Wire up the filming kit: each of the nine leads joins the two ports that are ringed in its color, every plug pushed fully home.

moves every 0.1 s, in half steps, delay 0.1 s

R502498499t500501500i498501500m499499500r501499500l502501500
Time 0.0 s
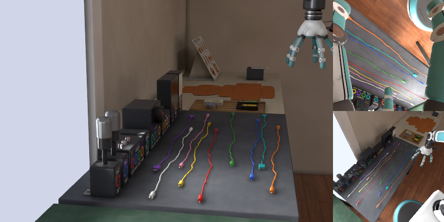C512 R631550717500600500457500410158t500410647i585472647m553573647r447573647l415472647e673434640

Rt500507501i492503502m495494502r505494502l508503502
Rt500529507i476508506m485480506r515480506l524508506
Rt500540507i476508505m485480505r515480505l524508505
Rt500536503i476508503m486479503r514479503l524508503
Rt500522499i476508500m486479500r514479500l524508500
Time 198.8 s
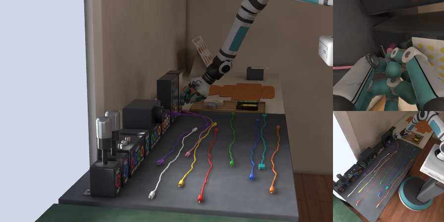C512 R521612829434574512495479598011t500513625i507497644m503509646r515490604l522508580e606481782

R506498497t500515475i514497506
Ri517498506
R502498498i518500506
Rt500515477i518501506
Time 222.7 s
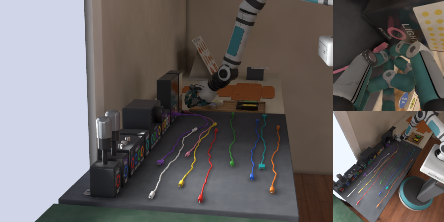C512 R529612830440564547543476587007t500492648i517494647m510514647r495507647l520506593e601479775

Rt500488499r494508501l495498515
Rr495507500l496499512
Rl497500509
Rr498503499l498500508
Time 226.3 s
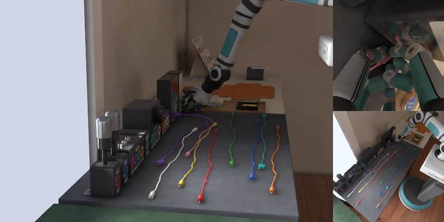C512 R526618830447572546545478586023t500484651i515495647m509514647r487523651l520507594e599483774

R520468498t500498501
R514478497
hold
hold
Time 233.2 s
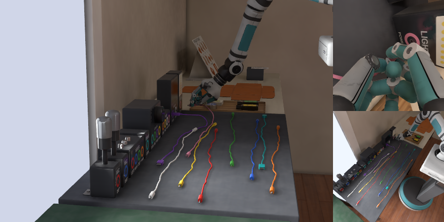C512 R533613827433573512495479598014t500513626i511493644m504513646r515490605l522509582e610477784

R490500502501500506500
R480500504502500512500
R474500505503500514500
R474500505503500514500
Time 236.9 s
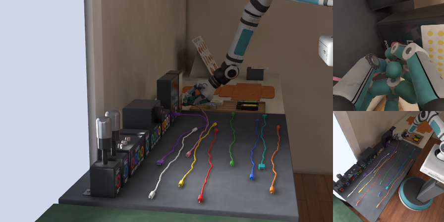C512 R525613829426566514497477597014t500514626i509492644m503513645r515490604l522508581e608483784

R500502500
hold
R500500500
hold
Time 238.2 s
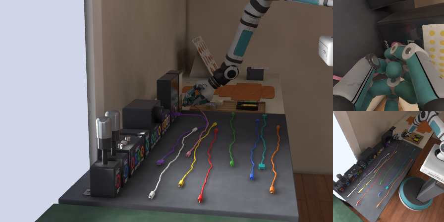C512 R524613829426566514497477597015t500514625i508492643m503513645r515490604l522508581e608484785

R500496500
R502498500
R501498496
R501498494
hold
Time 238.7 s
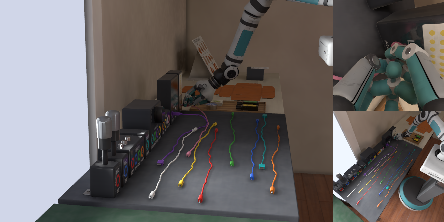C512 R524613829426566514497477597015t500514625i509492643m503513645r515489604l522508581e608484785

R499498496
hold
hold
R498498498
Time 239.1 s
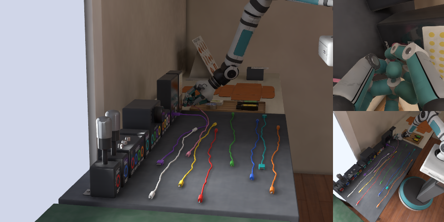C512 R524613829426566514498477597015t500514625i509492643m503513645r515490604l522508580e607484784

R496496499
R494496499
R494496499
R494496499
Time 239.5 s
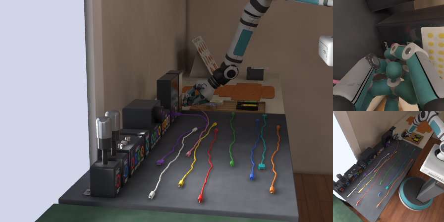C512 R524613829426566514498477597015t500514625i508492643m502513644r515489603l522508580e607484784

hold
hold
R494496499t500514475i516505507m516500504
R492496500i521508508m521501505
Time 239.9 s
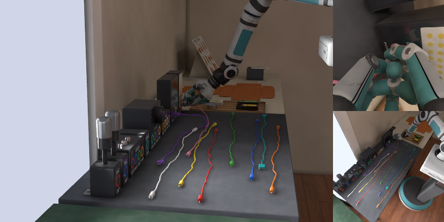C512 R524613829426566514497477597015t500514624i509492643m503514645r515489603l522508580e607484784

R490496500t500514477i525510508m523504506
R496496499i511503503m509503502r497494490
Ri507500502m503503502
R490492502t500514476i502496501m497503501
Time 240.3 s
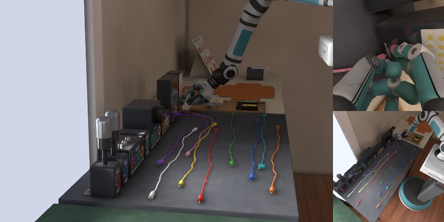C512 R523613829426566513497477597019t500514625i519498647m514512647r515489603l522508580e607484784

Rt500514475i500494501m494504501
Ri499492501m491506501
R500496498i500492501m493506500
R515494495500502500500t500514477m497504500
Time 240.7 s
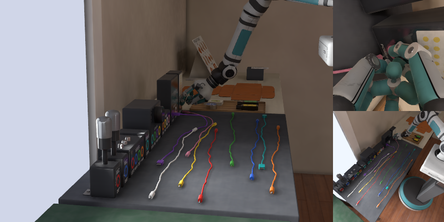C512 R522612829426566514497477597018t500514624i514490647m504517647r516489603l522508580e607484784

R531490490500506502500i501506499m505496499
R532486488500516502500i501507499
R526486487500526502500
R522490486500532500500t500514475i500501500
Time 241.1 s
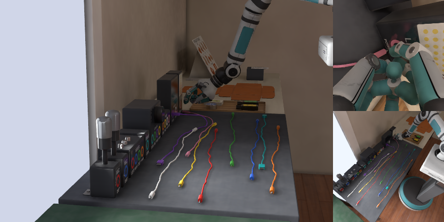C512 R527610827427565520506477597017t500514625i516495646m509513646r516489603l522508580e608480783

R517490484502534500500t500514475
R516490487502534502500
R516492489500530502500t500514477
R513494491500524500500
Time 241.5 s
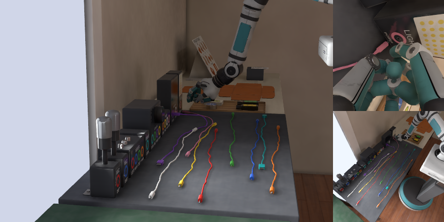C512 R532609825434564539532477592017t500514624i516495646m509513646r516489603l522508580e604474776

R509494494502516500500
R506496497502508500500
R504498499500504500500t500513475
Rt500513475
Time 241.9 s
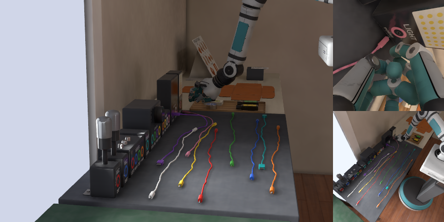C512 R533608824438564544539476589017t500515624i516495646m509513646r516489603l522508580e602473774

hold
Rt500514477i510496500m506509500
hold
Ri510497500m506509500
hold
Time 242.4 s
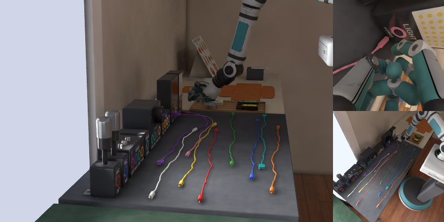C512 R533608824438564544539476589023t500515624i523492646m514519646r516489602l522508579e602473774

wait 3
Rt500513478
hold
hold
Rt500485516i498500501m499498501r493499511
Rt500480513
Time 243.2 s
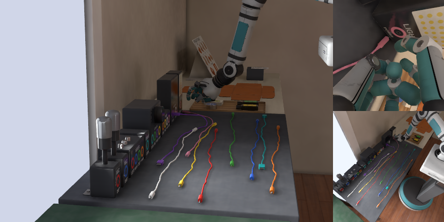C512 R533608824438564544539476589025t500514625i527492646m516523646r516489603l522508579e602473774

Rt500479511i498500500r493500511
Rt500481507m500499500r497501509
Rt500485504r498501507
Rt500491501r499502507
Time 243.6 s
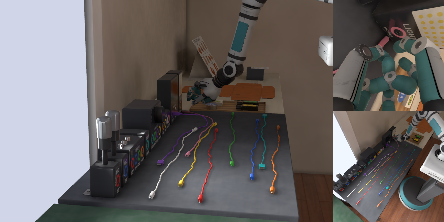C512 R533608824438564544539476589019t500487641i525492647m516521647r508490620l520507592e602473774

Rr499502507
Rt500500499r499502507
Rt500498501r498502507
Rt500492507r498502505
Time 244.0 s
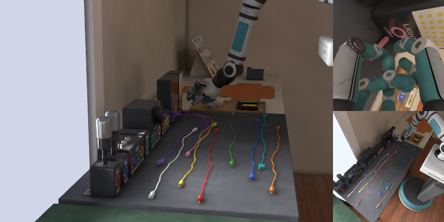C512 R533608824438564544539476589020t500483640i525492647m516521647r506492628l520507593e602473774

hold
Rt500495504
Rt500508501r504495491
Rt500524493r507491486
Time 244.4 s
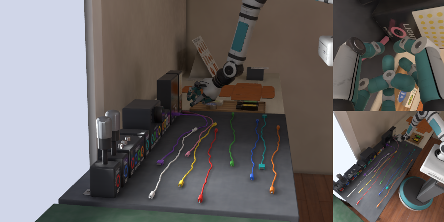C512 R533608824438564544539476589023t500478647i525492647m516521647r506492630l520507593e602473774

Rt500531481r507491485
Rt500533470r505494487
Rt500529468r502494489
Rt500524471r500494489
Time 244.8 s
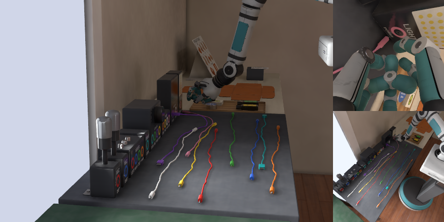C512 R533608824438564544539476589016t500504633i525492647m516521647r514488616l521507590e602473774

Rt500522468r499493488
Rt500520470r499493488
Rt500519473r499493487
Rr499493487
Rr499493486
Rt500518473r499493486
Rt500518472r499492486
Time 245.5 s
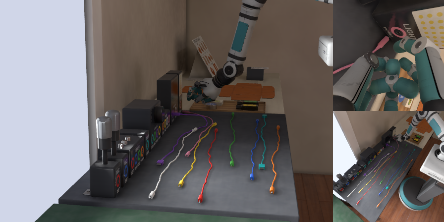C512 R533608824438564544539476589020t500511629i525492647m516521647r514490609l521508585e602473774

R500500500500498500500r499492485
R495508505500494502500t500517475
R488520512500488502500r499493485
R479532518500480502500
R475538519500476502500t500517474
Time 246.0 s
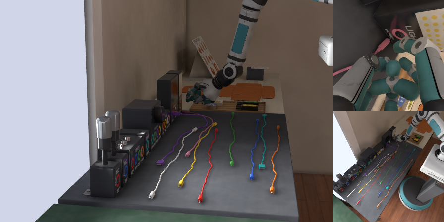C512 R530611826434564540533476591020t500511628i525492647m516521647r514490608l522509584e603479777

R481538516500480502500t500516473r498492486
R488536510500486502500r498492486
R495530505t500516473
R500524502t500516475
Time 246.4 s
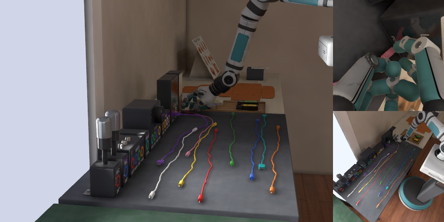C512 R526619829429563532522476595021t500512627i525492647m516521647r514490606l522509583e603487781

R502514500
Rl498498511
Rl496495519
Rt500516474l496493519
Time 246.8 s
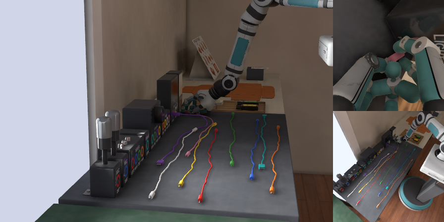C512 R526622829429563532521476595021t500512627i525492647m516521647r514490606l522509582e603490781

R502502498t500516473l497491519
hold
Rt500516476l497490519
hold
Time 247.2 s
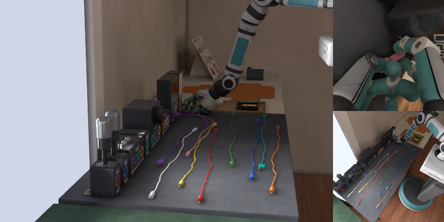C512 R526622829429563531521476595021t500512626i525492647m516521647r514489606l523508583e603490781

hold
Rt500516475
R502502498500500500500t500516474l496492519
R502502498499500494500t500516473l496493519
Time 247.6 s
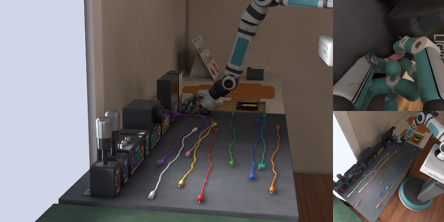C512 R526622829429563531521476595022t500512627i525492647m516521647r514489606l523507582e603490781

R502500498496500491500
R500500498494500489500t500515476l495494519
R500498500496502489500l495498517
Rl496499513
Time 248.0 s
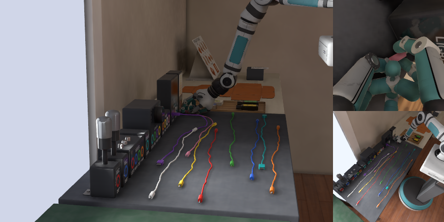C512 R526623829433568529519478596022t500512626i525492647m516521647r514489606l523507582e603489781

R500498500500500498500t500516475l497499512
Rt500515474l497499511
hold
Rt500515474
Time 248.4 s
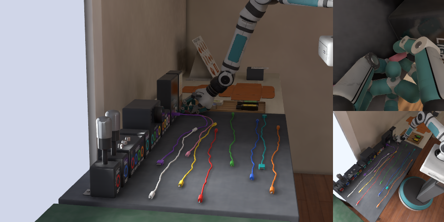C512 R526623829435571529519478596022t500513626i525492647m516521647r514490605l522508581e603488780

Rt500515476
hold
hold
Rt500515475i490503500m494492500
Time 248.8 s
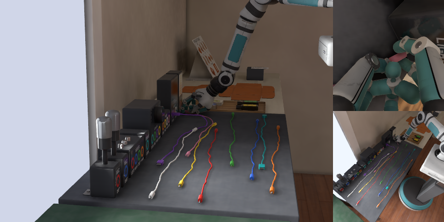C512 R526623829435571529519478596022t500513626i525492647m516521647r514489604l522508580e603488780

Rt500515474
Ri492503500m493491499
Ri493503499m492489497
Rt500515476i491505497m492487495
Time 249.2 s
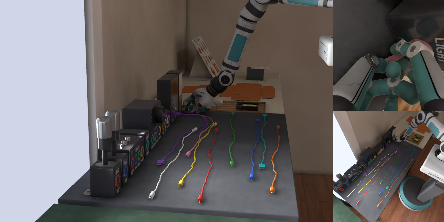C512 R526622829435570529519478596018t500513625i519493648m511517649r514489604l522508580e603488780

R504502497i489507495m492484492
Ri489509493m493483490
Ri489510492m496485491
Rt500515474i491512492m499486492
